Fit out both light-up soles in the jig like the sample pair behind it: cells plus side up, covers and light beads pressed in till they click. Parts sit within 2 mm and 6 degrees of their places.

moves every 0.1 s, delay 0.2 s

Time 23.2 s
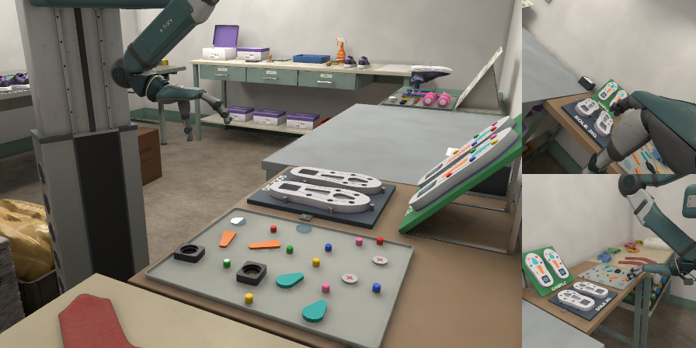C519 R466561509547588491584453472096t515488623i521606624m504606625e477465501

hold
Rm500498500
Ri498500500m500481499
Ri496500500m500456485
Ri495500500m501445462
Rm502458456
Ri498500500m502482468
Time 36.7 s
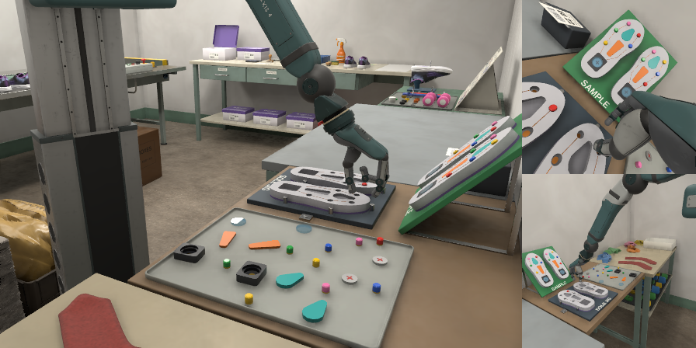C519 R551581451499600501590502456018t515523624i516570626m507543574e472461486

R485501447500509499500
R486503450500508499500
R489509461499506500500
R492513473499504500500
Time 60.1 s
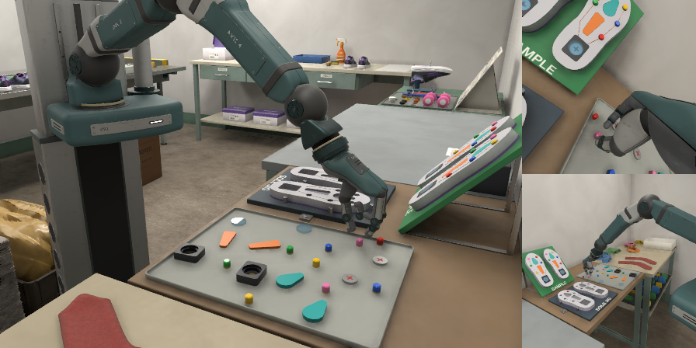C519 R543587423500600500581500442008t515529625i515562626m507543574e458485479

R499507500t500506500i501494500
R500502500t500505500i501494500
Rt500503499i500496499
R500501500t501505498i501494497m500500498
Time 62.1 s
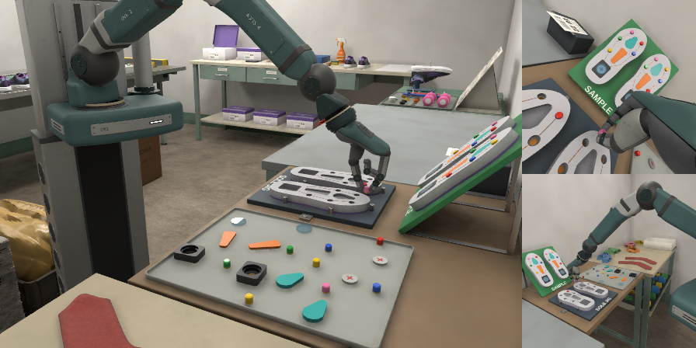C519 R556580466500600500593499464002t516534624i516557626m507545566e462475498

R516501552500491501500
R513503543500493500500
R509505531500495500500
R505503517
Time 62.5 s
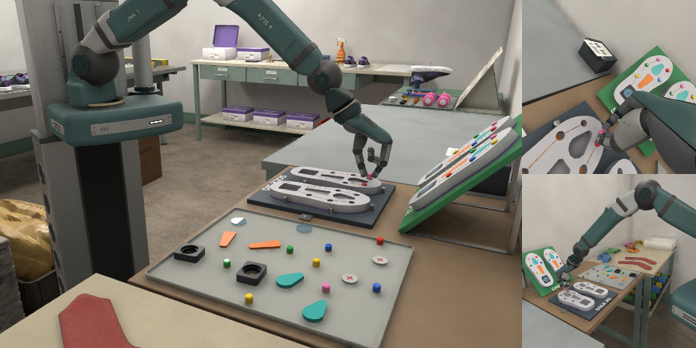C519 R562581485500600500597500476002t516534624i516557626m507545566e465475506

R502501507
hold
R500500501500500500500
hold
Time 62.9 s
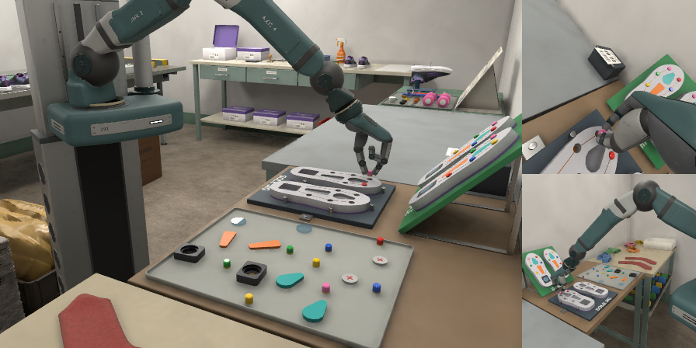C519 R564581490500600500598500478002t516534624i516557626m507545566e466476508

hold
R500500500
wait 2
R500502500
R501504499
R501505499
R501504499
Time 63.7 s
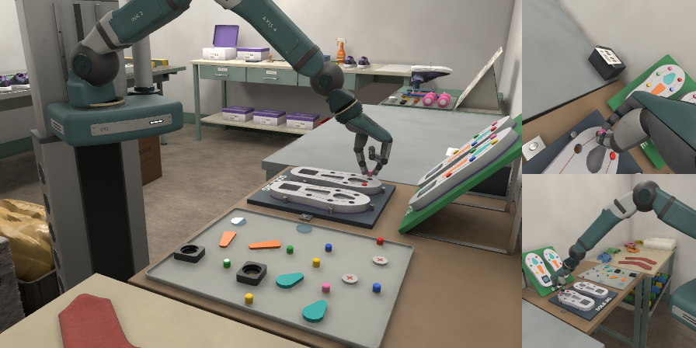C519 R564582490500600500598500478002t516534624i516557626m507545566e466477508

R500504500
R500504500
hold
hold
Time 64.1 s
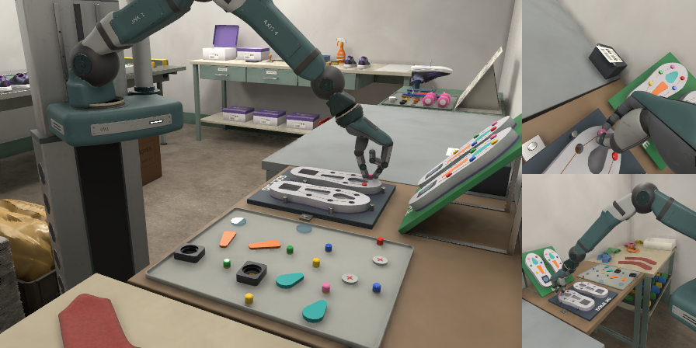C519 R564584490500600500598500478001t516534624i516557625m507545566e467478508

hold
Rt500503499i500498499
Rt500501500i500501500
Rt500498500i500502500
Rt500497500i500503500
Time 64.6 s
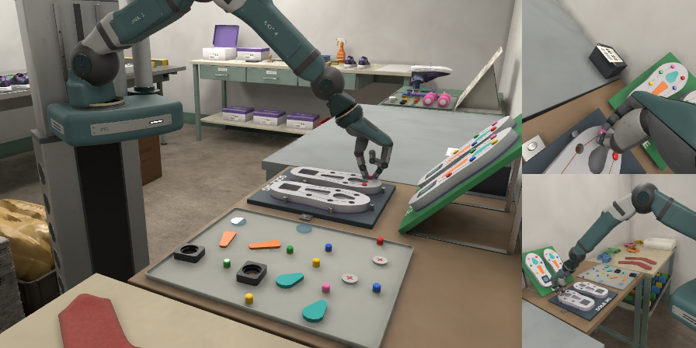C519 R564584490500600500598500478002t515533624i516557625m507545566e467478508

Rt500497500
hold
Rt500498500i499502500
Rt500498500i499503500
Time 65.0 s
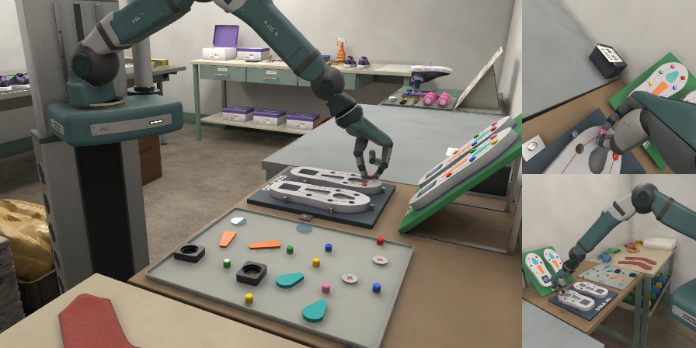C519 R564584490500600500598500478005t515532624i516558625m507545566e467478508

R500499500t500497500
R499495500i500503501
R500494500t501499501i500502501m500500501
R500495500t500502500m500500502
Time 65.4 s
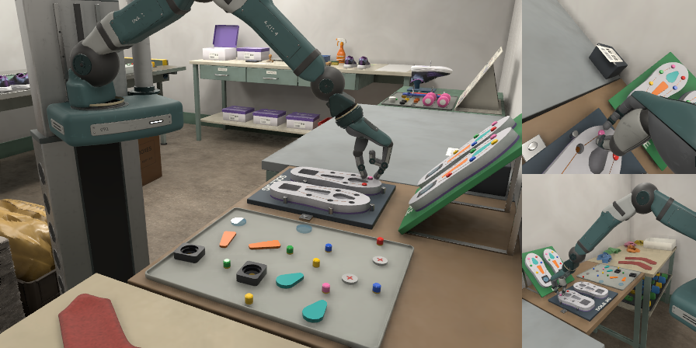C519 R564584490499600500598500478008t515530624i516561625m507545566e467477508

Rm500501504
Ri500499500
Rm499500502
Rt500505500i501494500m499498505
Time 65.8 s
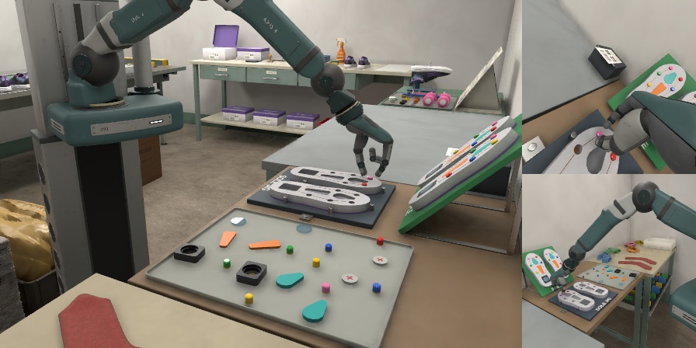C519 R564582490500600500598500478008t515531624i516562626m507545569e466477508

Ri501494500
Ri501493500m500499503
Rt500504500i500493499
Rt500504500i500494499
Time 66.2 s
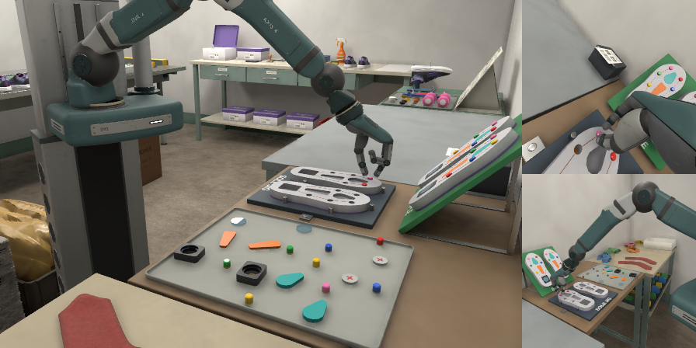C519 R564582490500600500598500478000t515535624i517557626m506543574e466477508

Rt500504500
Rt499505500
R500501500501500502500t500505500
R500504500t500504499i500496499
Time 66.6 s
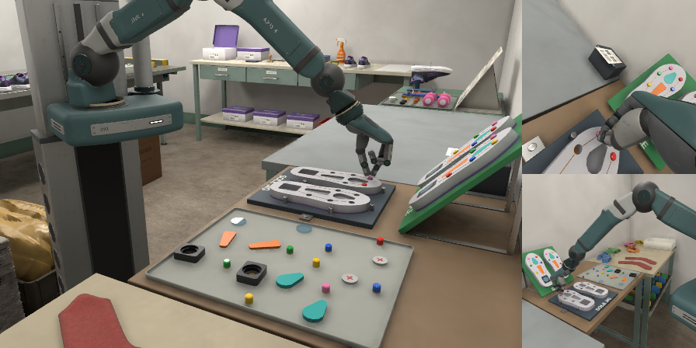C519 R564582490500600500598500478000t515538625i517552625m506543574e466477508

R500508499t501504498i501494498m500500498
R499512499500500500500t500504498i501494498m500500497
R498515500t501509497i502491497m500500497
R497517500t501513496i502488496m500500497
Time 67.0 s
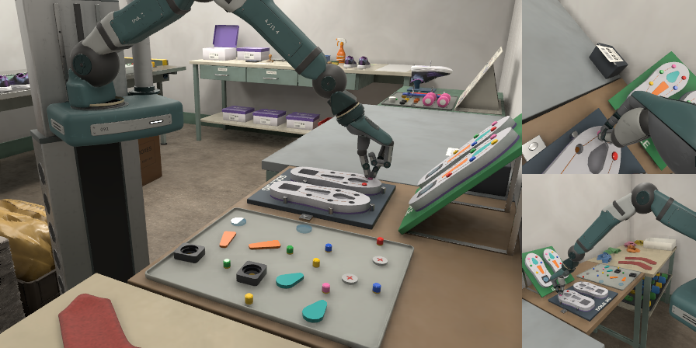C519 R564583490498600500598502478000t515539625i517551625m506543573e467478508

Rm500500497
Rt501511497i501492497m500500497
R498516500t500507498i500497499m500500497
Ri500498499m500500499
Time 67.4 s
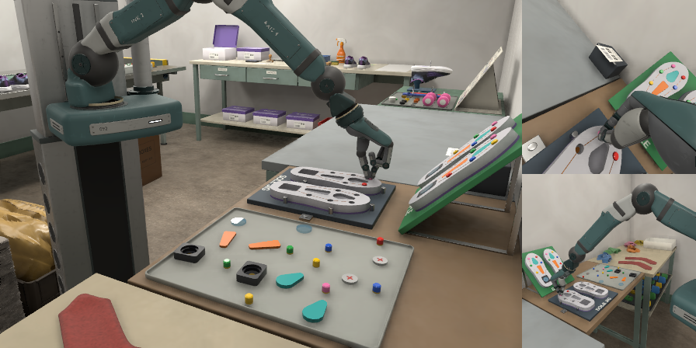C519 R564584490499600500598501478000t515540625i517549625m506543569e467479508

R498511499t500504499i500499500m500500501
R497502499t500496500i499508501m500500504
R493495490500502501500t500487500i498518501m500500506
R486491474500505501500t500485500i498521501m500500505
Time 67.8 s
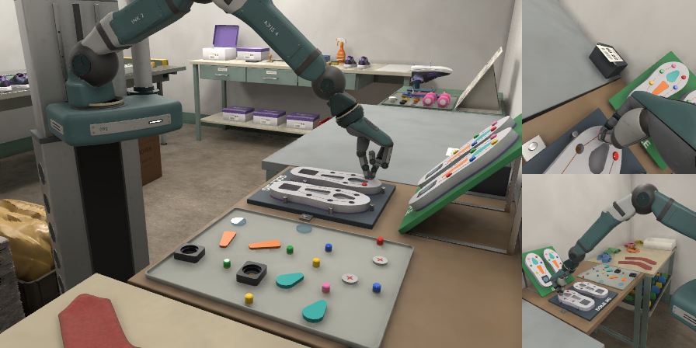C519 R564584490498600500598502478000t515539625i517550625m506543569e467478508

R480490460500507500500i499520499
R477495453500509500500i499508499
R476498451500509499500i500502499
R475500449500509500500
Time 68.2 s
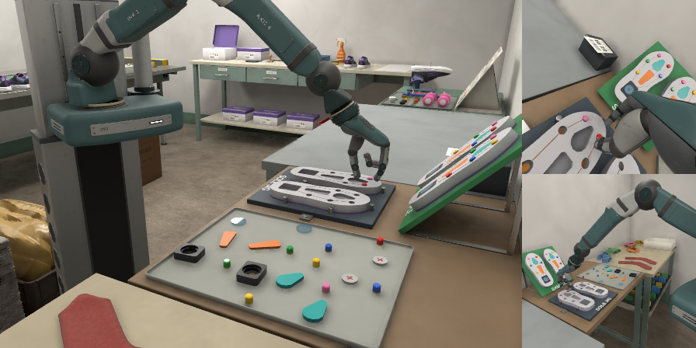C519 R557581476498600501595502469018t515525625i515572626m506543574e463474502

R475500449500509500500i500499500
R476500449500510499500
R475500449499510499500
R474500449499509500500
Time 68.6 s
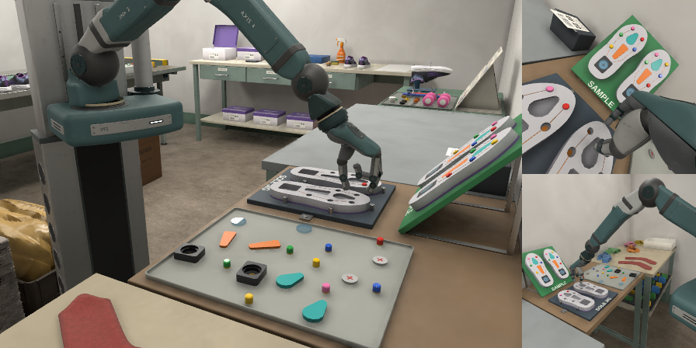C519 R548581456499600501590501457018t515524625i515571625m506543574e458473494

R475500449499509500500
R475500449500509500500
R475501450500509500500
R476502451500509500500
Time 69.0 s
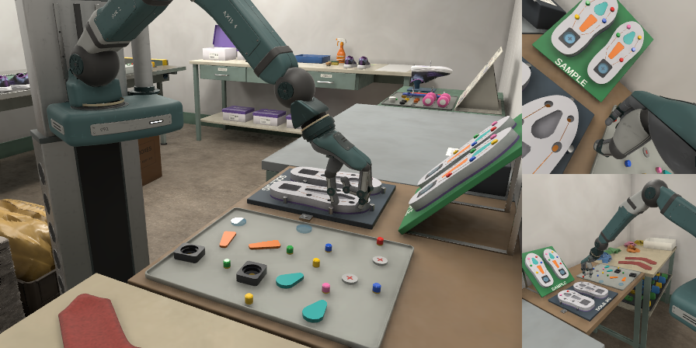C519 R538581436499600501584501445018t515524625i515571626m506543574e454473486

R479506459499508499500
R485512470499505499500
R491512482499503500500
hold
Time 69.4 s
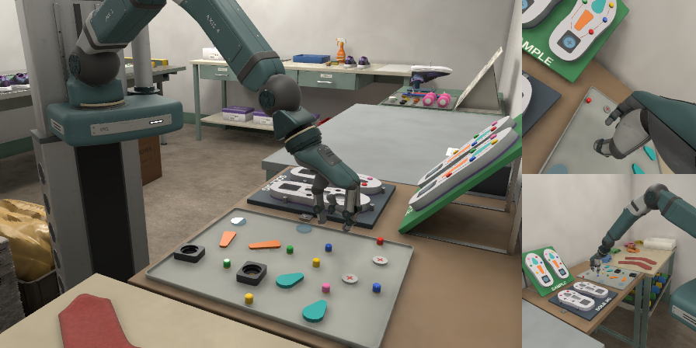C519 R530583420500600500577500436018t515524625i515571626m506543574e451476479

R498502498
hold
hold
hold
